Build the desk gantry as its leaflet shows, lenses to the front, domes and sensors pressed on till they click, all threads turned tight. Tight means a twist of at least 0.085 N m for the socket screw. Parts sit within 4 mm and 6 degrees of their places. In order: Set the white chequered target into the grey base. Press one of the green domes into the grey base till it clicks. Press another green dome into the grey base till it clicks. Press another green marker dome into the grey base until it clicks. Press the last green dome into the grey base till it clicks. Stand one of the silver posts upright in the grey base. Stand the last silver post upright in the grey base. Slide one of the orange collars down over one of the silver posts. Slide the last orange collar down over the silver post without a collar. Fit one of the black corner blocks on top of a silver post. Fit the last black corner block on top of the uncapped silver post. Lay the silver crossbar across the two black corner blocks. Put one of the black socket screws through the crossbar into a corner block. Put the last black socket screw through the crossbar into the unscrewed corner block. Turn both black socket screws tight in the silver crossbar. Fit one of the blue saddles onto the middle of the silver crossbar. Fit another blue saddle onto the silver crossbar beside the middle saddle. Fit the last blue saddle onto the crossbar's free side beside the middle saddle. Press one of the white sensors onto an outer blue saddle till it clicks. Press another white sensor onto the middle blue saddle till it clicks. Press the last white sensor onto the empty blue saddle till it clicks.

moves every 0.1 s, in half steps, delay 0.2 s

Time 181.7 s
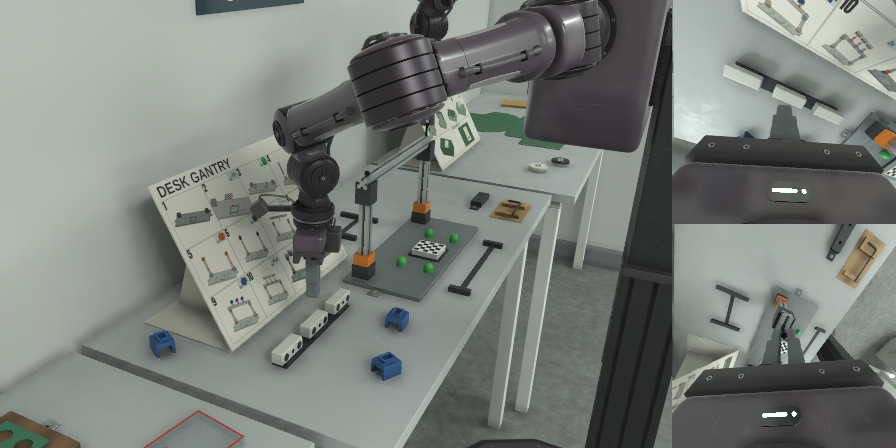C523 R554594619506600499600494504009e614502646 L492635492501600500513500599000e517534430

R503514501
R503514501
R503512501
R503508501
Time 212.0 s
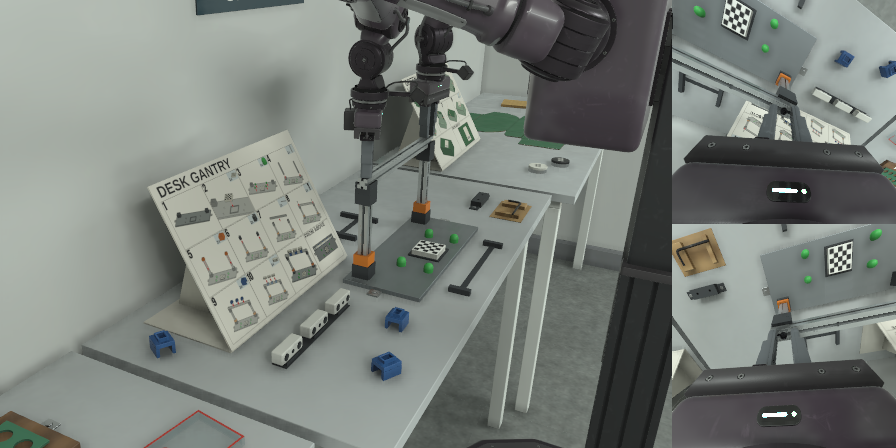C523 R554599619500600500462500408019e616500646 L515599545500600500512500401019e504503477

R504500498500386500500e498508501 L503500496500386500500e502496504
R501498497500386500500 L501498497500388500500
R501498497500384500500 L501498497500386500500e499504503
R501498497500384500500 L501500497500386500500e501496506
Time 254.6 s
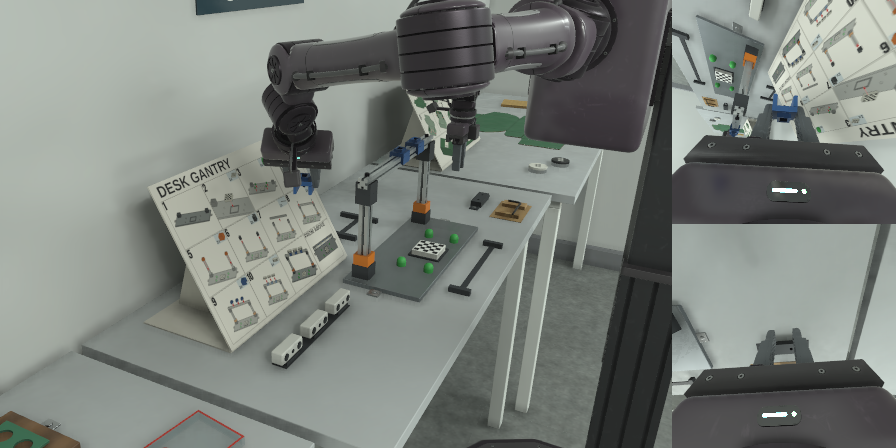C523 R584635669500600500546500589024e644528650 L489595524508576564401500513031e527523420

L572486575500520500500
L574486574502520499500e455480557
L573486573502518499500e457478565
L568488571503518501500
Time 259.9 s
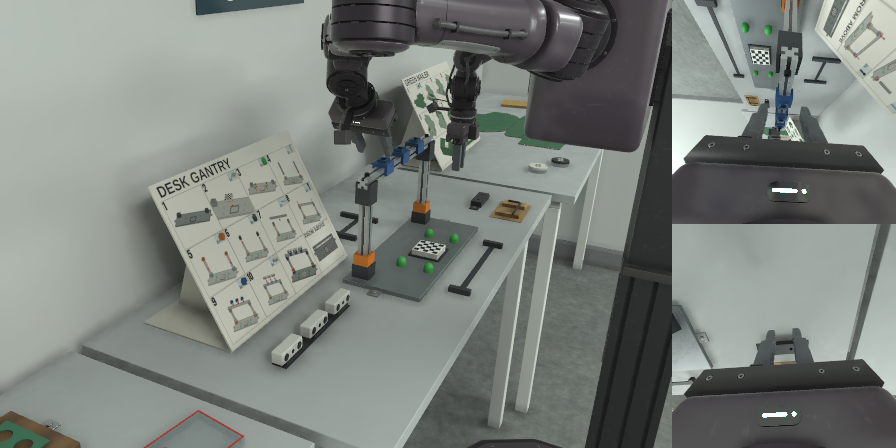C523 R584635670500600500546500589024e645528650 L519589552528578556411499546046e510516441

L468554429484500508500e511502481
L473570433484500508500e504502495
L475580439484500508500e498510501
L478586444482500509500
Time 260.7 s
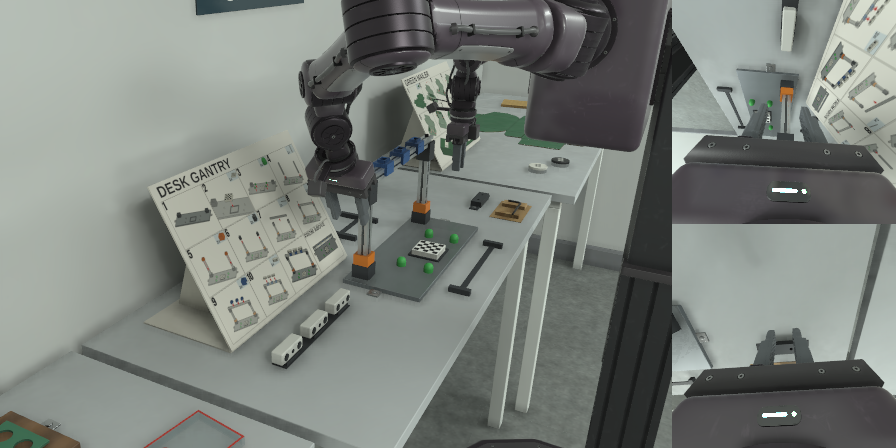C523 R584635670500600500546500589024e644527650 L507617525519591536411500546046e514520434

L485582463487500509500
L490570471489500505500e489532522
L494554479493500504500e492530515
L497536486495500503500e495520512
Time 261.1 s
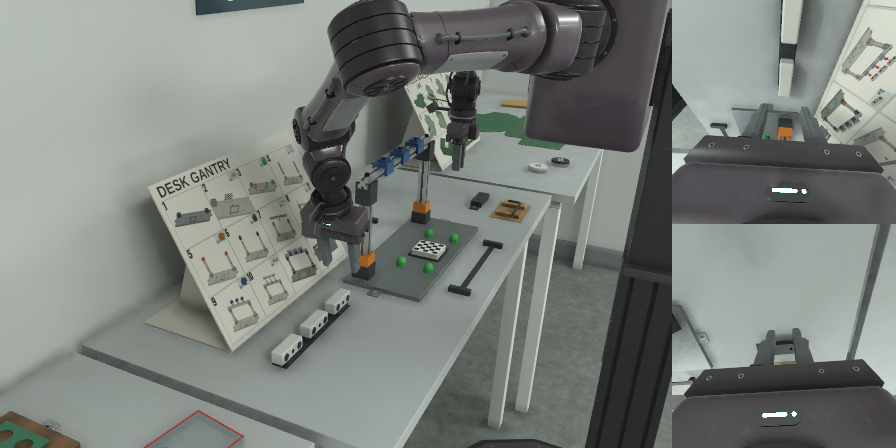C523 R584635670500600500546500589024e645528650 L504638516513596525412500547046e511528439

L499520494
L501508497
hold
hold
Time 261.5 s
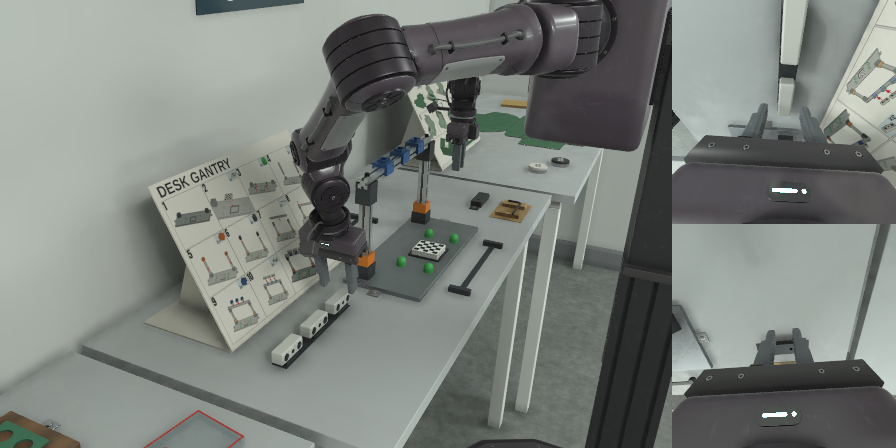C523 R584635670500600500546500589024e644527650 L503644515512597523412500547046e510531441

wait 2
L502506499
L500516500
L499528498
L499532498
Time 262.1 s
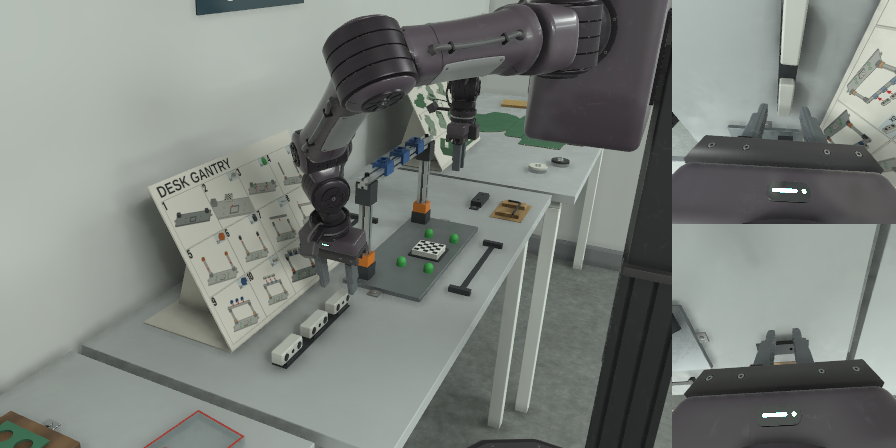C523 R584635670500600500546500589024e644527650 L503644515512597523412500547046e510531441

L502528499503498501500
L502520499
L501510497
hold
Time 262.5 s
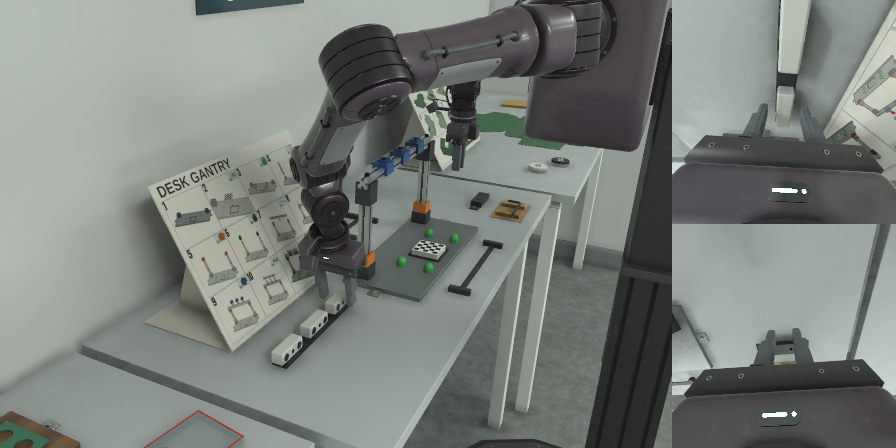C523 R584635670500600500546500589024e644527650 L503651515512596524411500546046e509535444

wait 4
L500500500
hold
hold
hold
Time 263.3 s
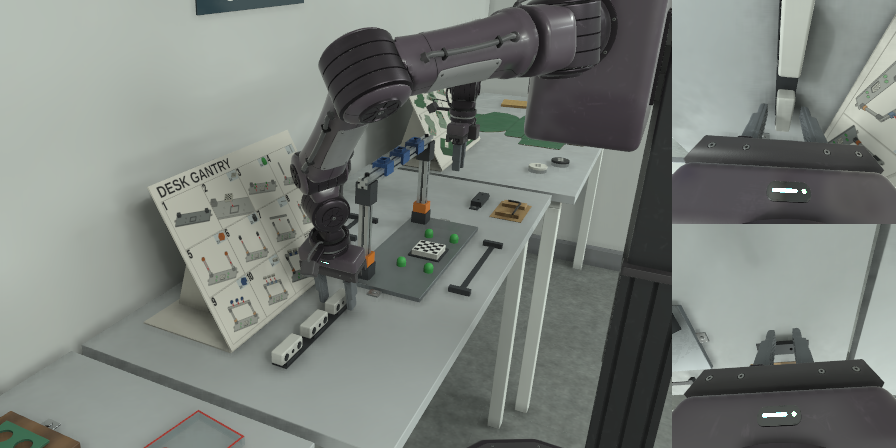C523 R584635670500600500546500589024e644527650 L503652515512596524411499546046e509535444

L504498498500500500460
L501498497500500500460
L501498497500500500460
hold
hold
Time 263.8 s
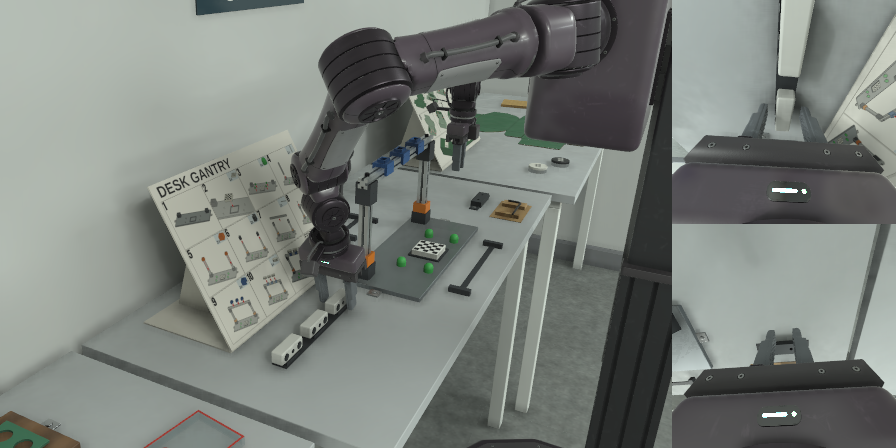C523 R584635670500600500546500589024e644527650 L503652515512596524411499546046e509535444

L499500498500500500466
hold
hold
L502494499
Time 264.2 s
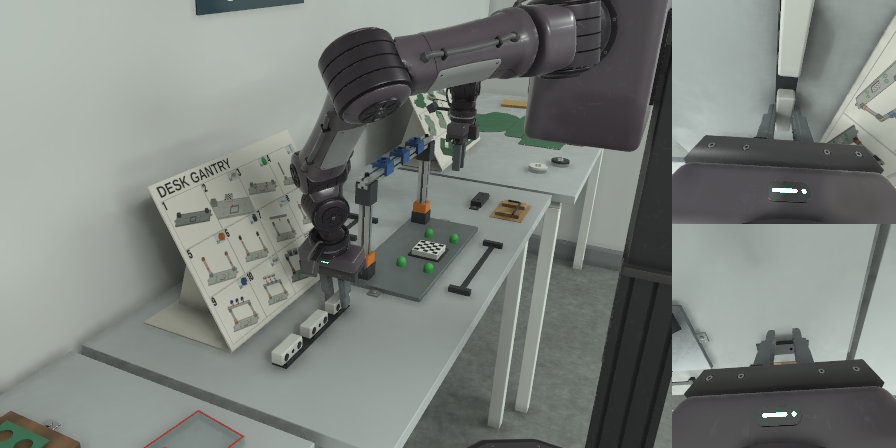C523 R584635670500600500546500589024e644527650 L503652515512596524411500546021e509535444

L502484499
L502468504
L500452509
L499438525
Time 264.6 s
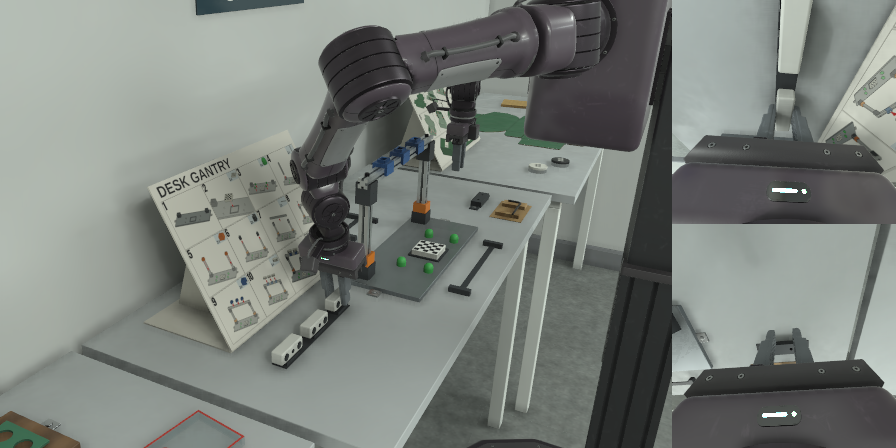C523 R584635670500600500546500589024e644527650 L503648516512596524411500546021e509533443

L498430544
L495430561e478474540
L494432575e475472556
L491434583
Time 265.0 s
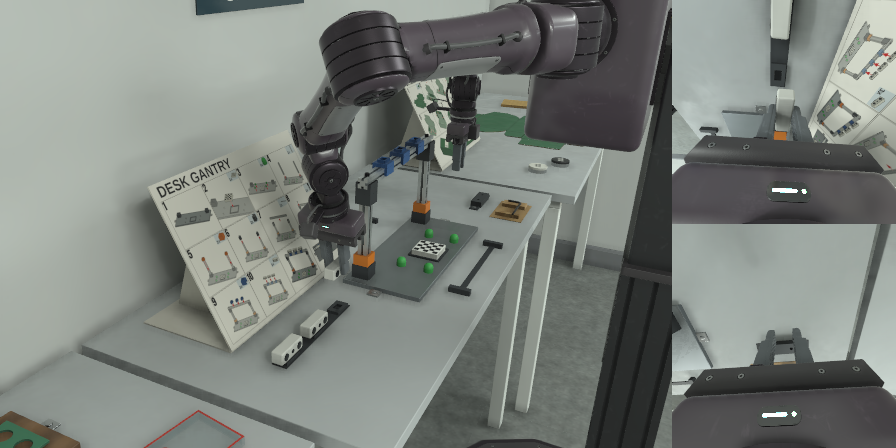C523 R584635669500600500546500589024e644527650 L502636523512596524411499546021e509530443

L493436587
L495438588
L493438587
L495438588
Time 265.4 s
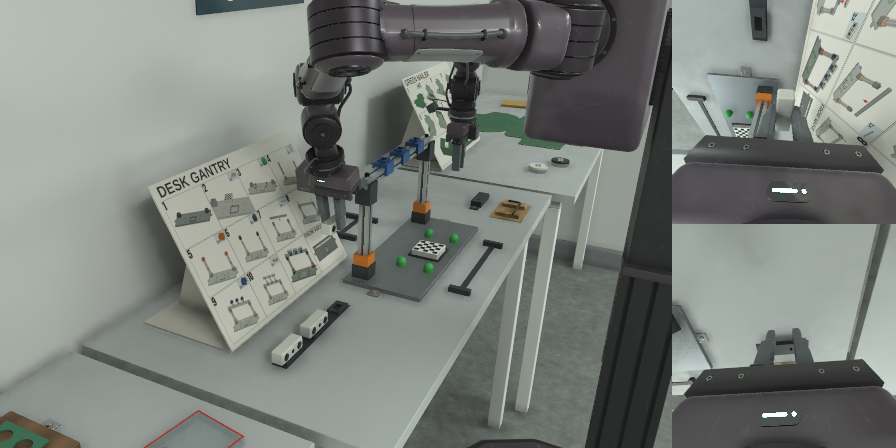C523 R584635670500600500546500589024e645527650 L500620545512596523411500546021e503523460

L502438587
L512442584
L524444582
L540448578
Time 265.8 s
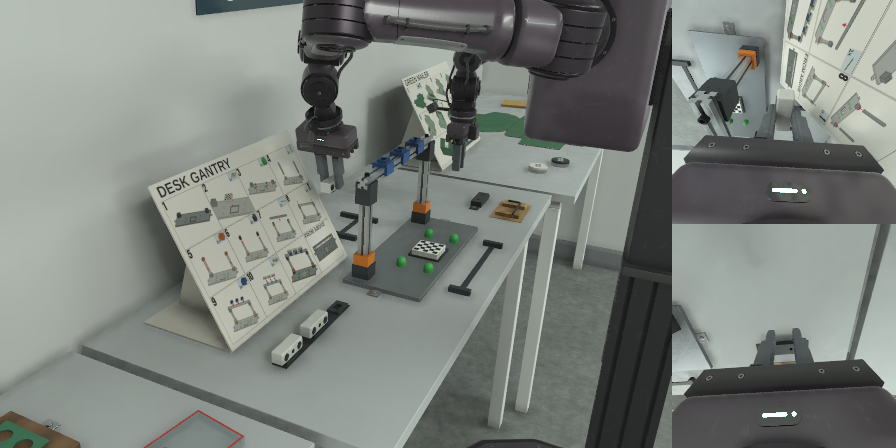C523 R584635670500600500546500589024e645527650 L500607564512596523411500546021e501518477

L555452573e511476571
L570460566
L581466557
L586468555
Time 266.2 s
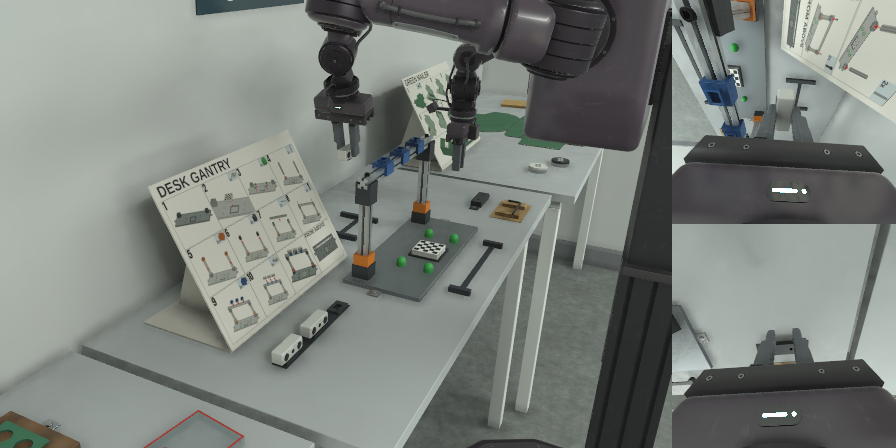C523 R584635670500600500546500589024e645527650 L512597581512597523411500546021e503513492

L588470554
L589472551
L585476548
L573484541
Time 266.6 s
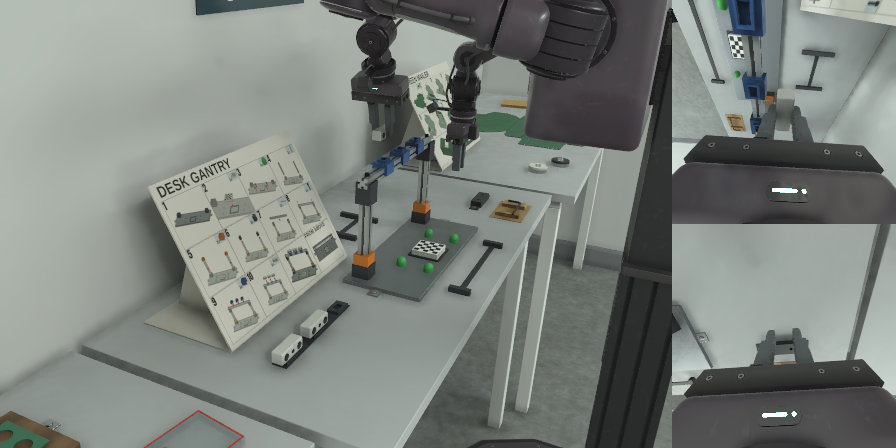C523 R584635670500600500546500589024e645527650 L529591592512597523411500546021e507511502

L558492533
L540500520
L522504509
L510504502
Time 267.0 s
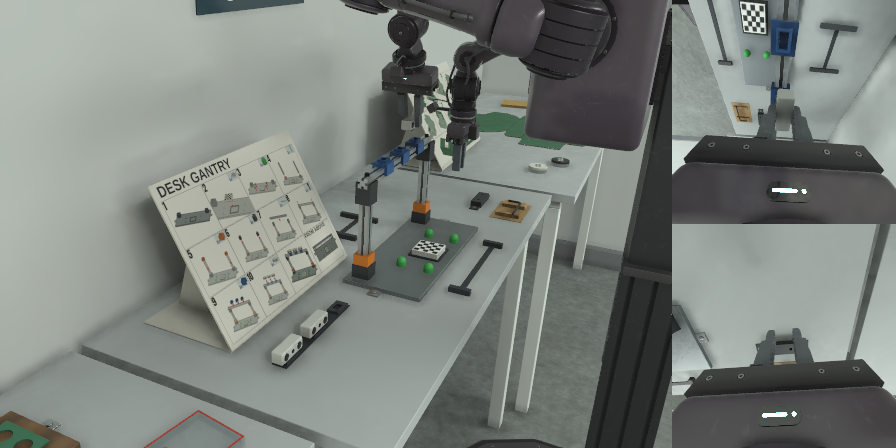C523 R584635670500600500546500589024e645527650 L544589602512597523411500546021e513511516

hold
hold
hold
hold
hold
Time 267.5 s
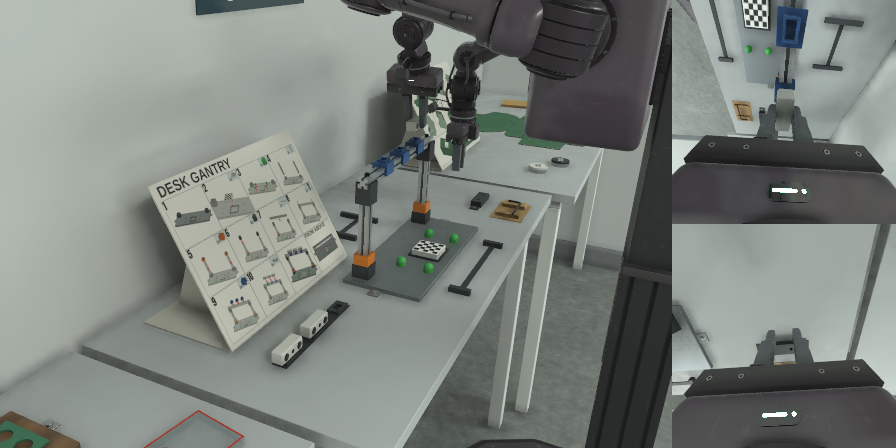C523 R584635670500600500546500589024e645527650 L545589603512596524411500546021e514511516

L502498495
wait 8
L500506496
L500514496
L501518497
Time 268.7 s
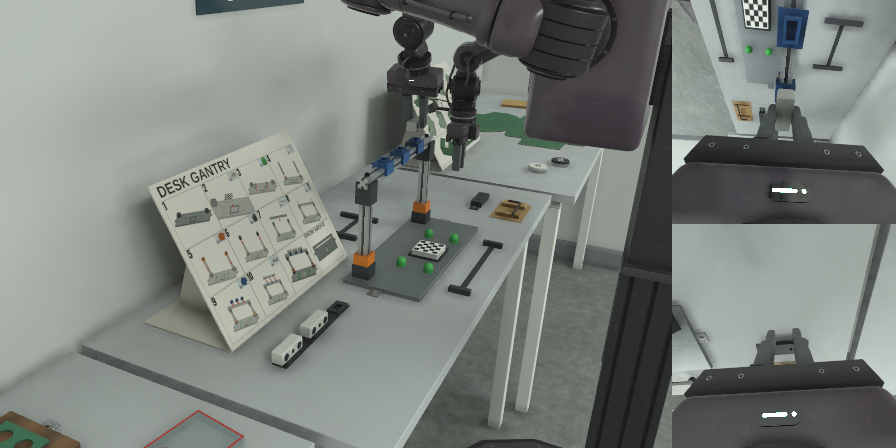C523 R584635670500600500546500589024e645527650 L545589603512596524411500546021e514511516

L503518496498500501500
L503514496
L501510497
L501506497
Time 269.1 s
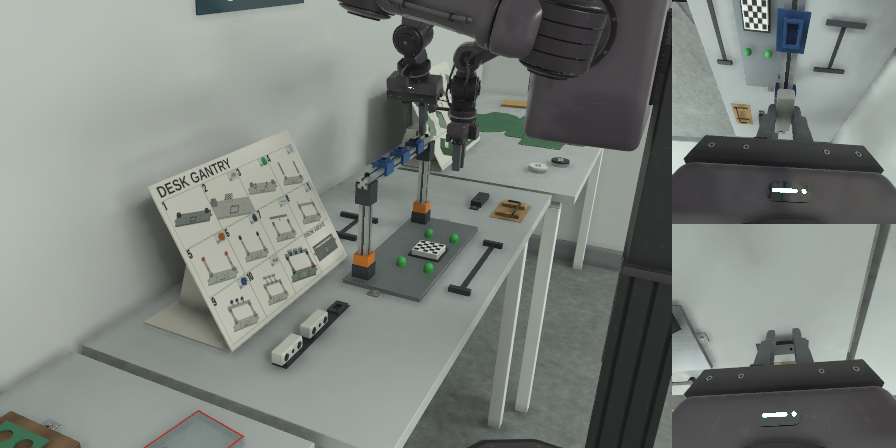C523 R584635670500600500546500589024e645527650 L545594602512597523411500546021e514513517

L500504496
hold
hold
hold
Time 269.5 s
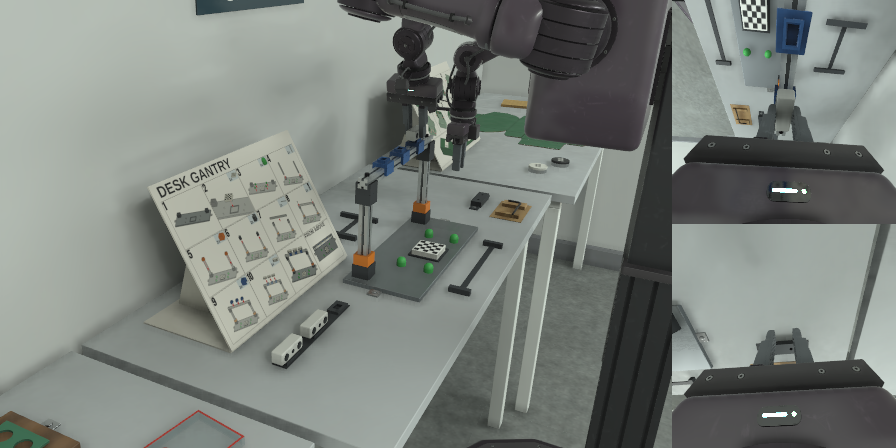C523 R584635670500600500546500589024e645527650 L545595602512597523411500546021e514514517

L501512497
L502518495
L501526493
L500530496
L499532494
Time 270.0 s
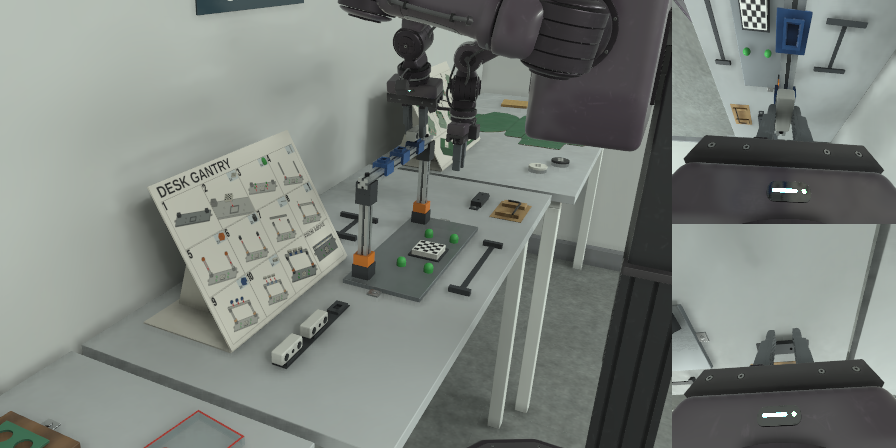C523 R584635669500600500546500589024e644527650 L545595603512596524411499546021e514514517

L499530494
L499524494
L499518494
L501510493
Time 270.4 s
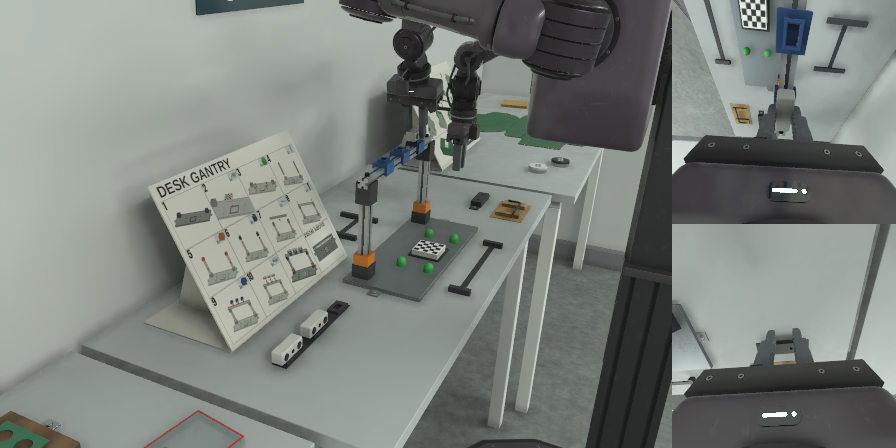C523 R584635669500600500546500589024e644527650 L545595603512596524411499546021e514514517

L501504493
L502502495
hold
hold
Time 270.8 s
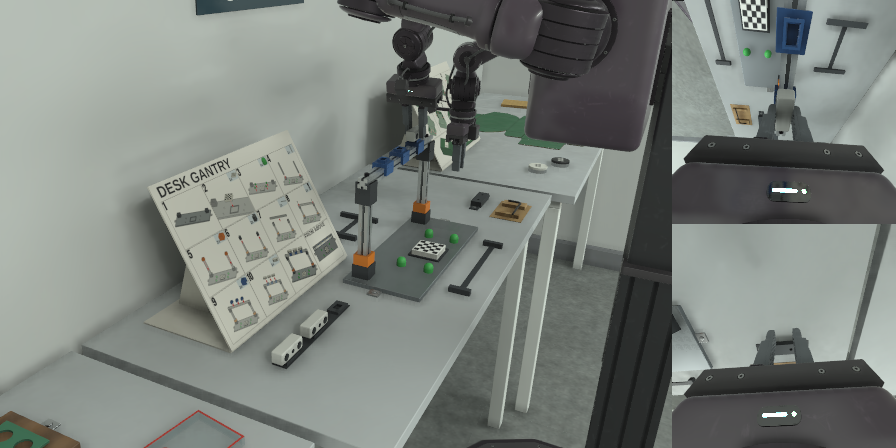C523 R584635670500600500546500589024e644527650 L545595603512597523411500546021e514514517

hold
L500502496500502500525
hold
hold
hold
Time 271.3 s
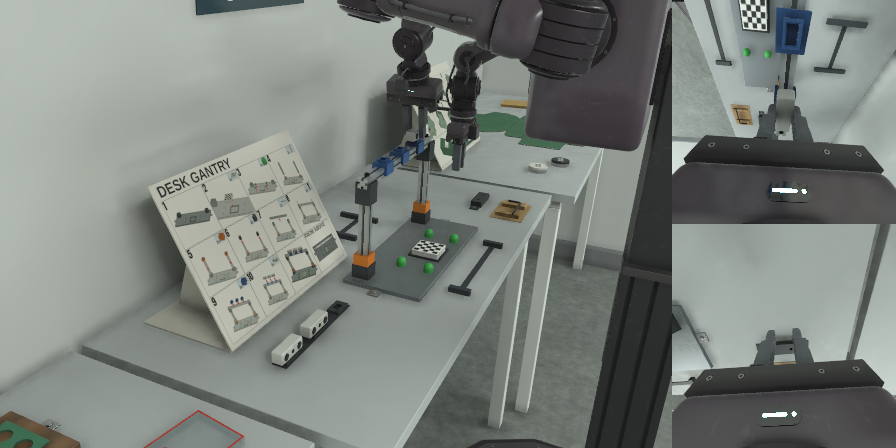C523 R584635670500600500546500589024e645527650 L545595603512597523412500547021e514514517

hold
L503500496
L502498495
L501490493
